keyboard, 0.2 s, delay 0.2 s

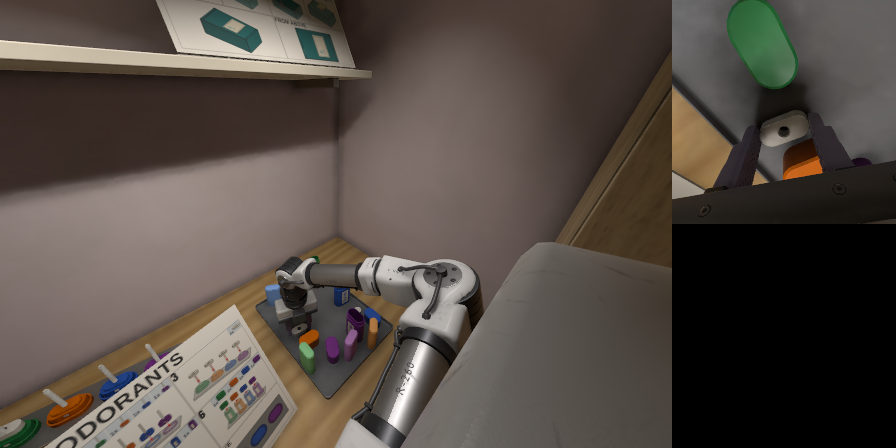R -112 621 429, 0 100 0, 93 0 37, 48. Base. Head -42 31. Camera 651, 0 51 86, 100 0 0

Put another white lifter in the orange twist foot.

> a16 r44 w4 x3
